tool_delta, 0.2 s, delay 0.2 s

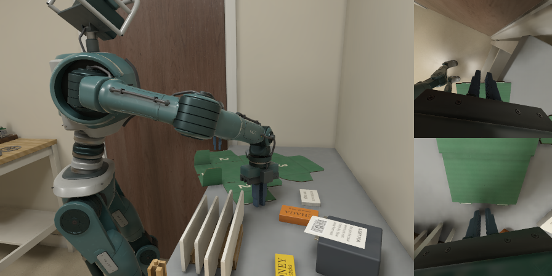R 144 418 767, -2 100 -5, 90 3 43, 12. L 36 418 1351, -2 100 3, 100 2 -7, 12. Base. Camera 434, -1 26 97, 100 4 0

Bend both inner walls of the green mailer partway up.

R511502505500500500500 L490502506500500500500 B500500500
